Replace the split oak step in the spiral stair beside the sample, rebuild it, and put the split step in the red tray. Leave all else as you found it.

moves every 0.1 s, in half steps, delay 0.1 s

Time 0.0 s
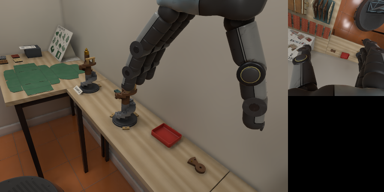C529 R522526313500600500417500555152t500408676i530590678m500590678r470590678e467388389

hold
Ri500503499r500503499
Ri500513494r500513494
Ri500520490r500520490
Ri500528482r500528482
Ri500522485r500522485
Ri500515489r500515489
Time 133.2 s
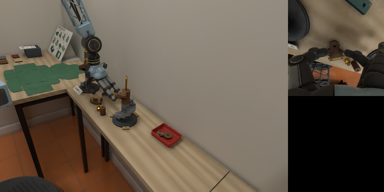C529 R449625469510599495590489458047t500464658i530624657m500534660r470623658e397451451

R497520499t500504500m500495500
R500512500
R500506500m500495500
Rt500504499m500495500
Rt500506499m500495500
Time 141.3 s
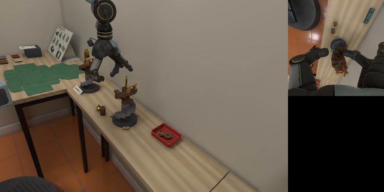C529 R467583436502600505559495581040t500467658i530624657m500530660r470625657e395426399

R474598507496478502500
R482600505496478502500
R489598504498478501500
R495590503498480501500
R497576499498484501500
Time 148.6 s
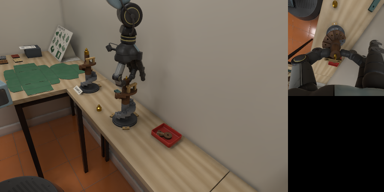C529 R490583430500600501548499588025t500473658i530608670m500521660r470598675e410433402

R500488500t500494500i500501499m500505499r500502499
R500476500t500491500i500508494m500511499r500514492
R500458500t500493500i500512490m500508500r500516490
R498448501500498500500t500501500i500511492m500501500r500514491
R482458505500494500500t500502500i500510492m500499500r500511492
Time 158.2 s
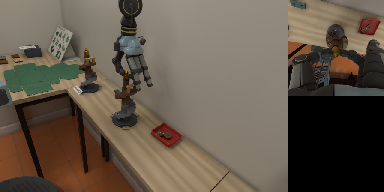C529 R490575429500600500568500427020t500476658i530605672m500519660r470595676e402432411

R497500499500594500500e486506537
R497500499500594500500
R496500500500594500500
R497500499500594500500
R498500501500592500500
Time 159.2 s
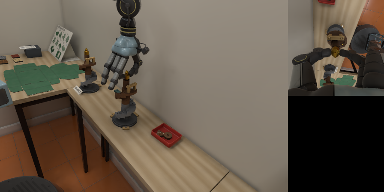C529 R490575429500600500432500427021t500475658i530606671m500519660r470595676e397436427

R500502500500476500500t500499500m500501500
R500500500500446500500t500499500m500501500
R500500500500418500500t500497500i500502499m500503500r500502499
R502500499500406500500t500494500i500508495m500507500r500511494
R502500499500404500500t500495500i500512492r500519489
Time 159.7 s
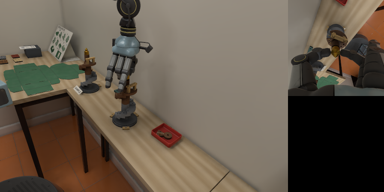C529 R489575429500600500472500404026t500472658i530606672m500522660r470596676e398435424

R502498499500406500500t500498500i500509493m500504500r500520488
R500498500502406499500t500501500i500512490r500518488
R500500500502406499500r500511492
R500500500500408500500i500508493r500508494
R500500500500410500500
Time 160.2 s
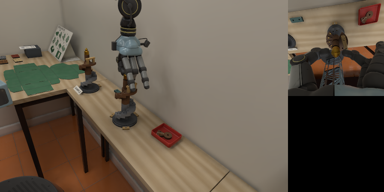C529 R490575429500600500557500418034t500470658i530621660m500527660r470621660e401432414

R500500500500410500500i500503498
R499500498500410500500r500501499
R500500500500410500500r500501499
R499500503500410500500
R500500500500410500500
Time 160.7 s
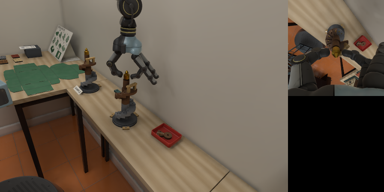C529 R490575429500600500599500490033t500470658i530625657m500527660r470624657e403431407

R500500500500410500500
R500500500501410502500
R500500500501410502500
R500500500500410500500
R499500498500410500500
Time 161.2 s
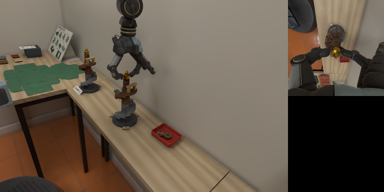C529 R490576430500600500573500569033t500470658i530625657m500527660r470625657e406430401

R499500498500410500500
R500500500500410500500
R500500500500410500500
R500500500498410501500
R499500498498410501500
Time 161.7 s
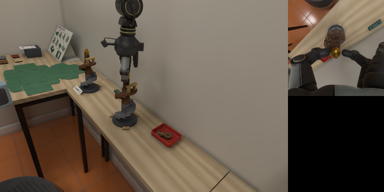C529 R489576430500600500496500600033t500470658i530625657m500527660r470625657e408430394

R500500500500410500500
R499500498500410500500
R499500498500410500500
R500502500500410500500
R500502500500410500500e517506468
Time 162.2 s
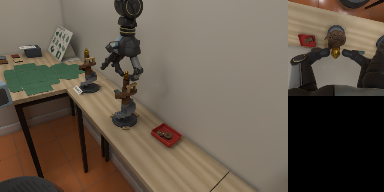C529 R489576430500600500427500568033t500470658i530625657m500527660r470625657e411431388

R500500500499410503500t500503500m500497500
R502500499499412503500t500505500m500495500
R500500500500430500500
R500500500502464499500t500504500m500495500
Rt500499500m500495500
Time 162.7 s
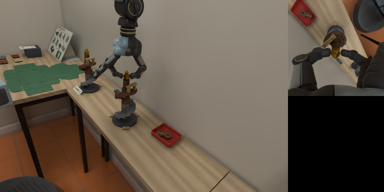C529 R489576429500600500400500492025t500474658i530625657m500523660r470625657e414432381

Rt500498500m500495500
Rt500500499m500499499
R500500500500508500500t500503498i500498502m500496497r500496503
R500500500500520500500t500505498i500493506m500493496r500493506
R498500501500542500500t500505498i500492507m500491496r500493506
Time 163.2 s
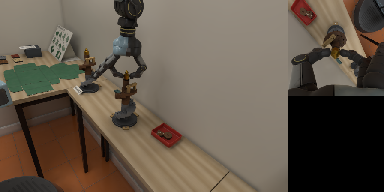C529 R489576429500600500400500495023t500474657i530624658m500520659r470623659e414432380

R499498503500568500500t500506498i500492507m500490496r500492506
R501498502500586500500i500492506r500492506
R501498502499590498500i500491506r500492506
R500498500499590498500i500493505r500492505
R500498500500590500500i500492505r500492505
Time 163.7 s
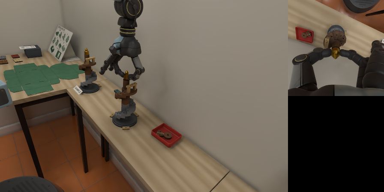C529 R489576430500600500420500560020t500476657i530611668m500519659r470611667e412431386

R502500499500590500500i500492505r500492505
R502500499500592500500i500495503r500492505
R502498499500592500500i500496502r500493504
R502500499500590500500
R502500499500590500500
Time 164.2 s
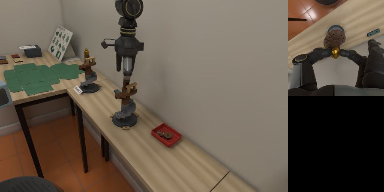C529 R489576430500600500494500600020t500476657i530602673m500520660r470600675e409431393

R501500497500590500500i500497501r500498500
R501500497500590500500
R501500497499590498500i500496502r500498501
R501500497499592498500i500496502r500497501
R498500496500592500500
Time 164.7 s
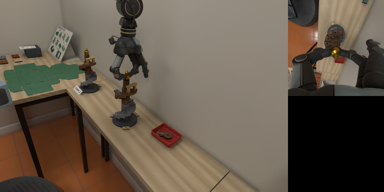C529 R490576430500600499571500570020t500476657i530598675m500520660r470597675e407431399

R498500496500590500500
R498500496500590500500
R498500496500590500500
R498500496500590500500
R496500497500592500500
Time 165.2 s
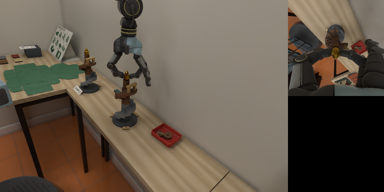C529 R490576430500600499600500492020t500476657i530596676m500520660r470594676e405431406

R496500497500592500500
R496500497500590500500
R496500497500590500500
R496500497500594500500
R495500498500594500500
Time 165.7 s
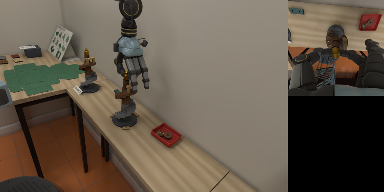C529 R490576430500600500558500419020t500476657i530596676m500519660r470594676e402432413

R495500498500594500500
R495500498500594500500
R496500500500596500500
R496500500500594500500
R496500500500584500500
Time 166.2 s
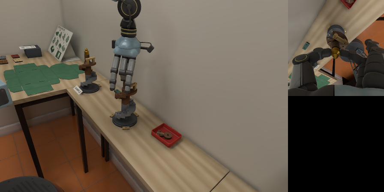C529 R490576429500600500472500404020t500476657i530596676m500519660r470594676e399434422

R496500500498570501500t500504498i500499500m500492497
R496500502498548501500t500502499m500496499
R496500502500526500500t500500499i500501500m500501500
R498500501500502500500t500499500i500501500
R498502501500482500500t500499500
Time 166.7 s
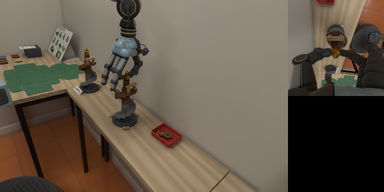C529 R490576429500600500431500427022t500475658i530596676m500520660r470594676e397436428

R498502501500452500500t500499500m500501500
R499500498500422500500t500497500m500502500
R501498497500406500500t500494500i500507497m500506500r500507497
R502500499500404500500i500516491m500506500r500519490
R500500500500406500500t500498500i500517490m500504500r500520489
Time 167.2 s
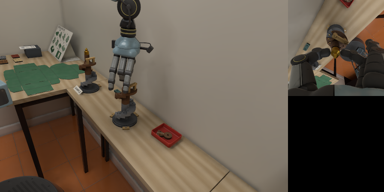C529 R490576429500600500486500401030t500471657i530600675m500524660r470597675e399435422

R500500500500406500500i500513491r500519488
R500498500500406500500i500512491r500514490
R500498500500408500500i500511491r500510492
R500500500501410502500i500509492
R500500500501410502500
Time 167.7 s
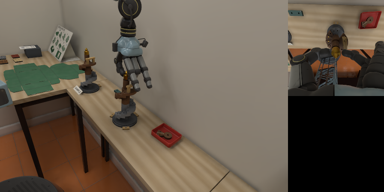C529 R490576429500600499568499426033t500470657i530621660m500527660r470622659e402432414

R500500500500410500500r500502498
R498500501500410500500i500502499
R498500501501410502500r500503497
R502500499501410502500
R502498499500410500500
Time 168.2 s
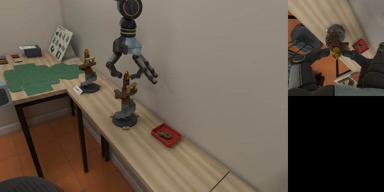C529 R489576430500600499600500503033t500470657i530625656m500527660r470622659e404431406

R498498501500410500500
R498500501500410500500
R500502500500410500500
R500500500501410502500
R499498498501410502500
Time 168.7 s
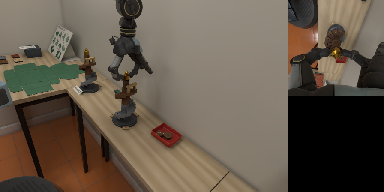C529 R489576430500600499563500578033t500470657i530625657m500527660r470622659e407431400

R501498497500410500500
R500500500500410500500
R500500500500410500500
R500500500498410501500
R499500498498410501500
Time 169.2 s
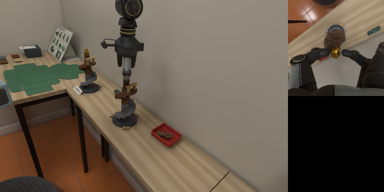C529 R489576430500600500482500598033t500470657i530625657m500527660r470622659e409430393

R500500500500410500500
R500500500500410500500
R500500500500410500500
R500500500499410503500
R499500498499410503500t500503500m500497500r500503497
